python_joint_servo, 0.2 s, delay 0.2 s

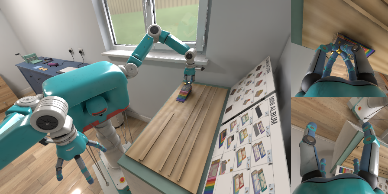R joints 88 46 -47 98 -84 115 162, 456 -163 208, -1 -1 -100, 0 100 -1, 126, tips 0 -73 123, 72 0 123, 0 72 123, -72 0 123. L joints 37 130 -70 102 125 -59 159, 238 656 83, -1 0 -100, 100 1 -1, 11, tips 0 12 122, 12 0 122, 0 -12 122, -12 0 122. Torso joints 324. Base. Camera 814 -109 611, -70 44 -56, 60 79 -13
right.servo_j([1.531, 0.799, -0.814, 1.706, -1.467, 2.006, 2.821])
right.gripper.move(0.126)
right.move_thumb(0.000, -0.073, 0.123)
right.move_index(0.072, 0.000, 0.123)
right.move_middle(0.000, 0.072, 0.123)
right.move_ring(-0.072, 0.000, 0.123)
left.servo_j([0.652, 2.274, -1.220, 1.787, 2.180, -1.023, 2.776])
left.gripper.move(0.011)
left.move_thumb(0.000, 0.012, 0.122)
left.move_index(0.012, 0.000, 0.122)
left.move_middle(0.000, -0.012, 0.122)
left.move_ring(-0.012, 0.000, 0.122)
torso.move(0.324)
base.move(0.000, 0.000, 0.000)

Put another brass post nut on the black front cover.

left.servo_j([0.642, 2.234, -1.214, 1.750, 2.161, -1.015, 2.781])
left.gripper.move(0.000)
left.move_thumb(0.000, 0.004, 0.118)
left.move_index(0.003, 0.000, 0.118)
left.move_middle(-0.001, -0.002, 0.117)
left.move_ring(-0.001, 0.000, 0.116)
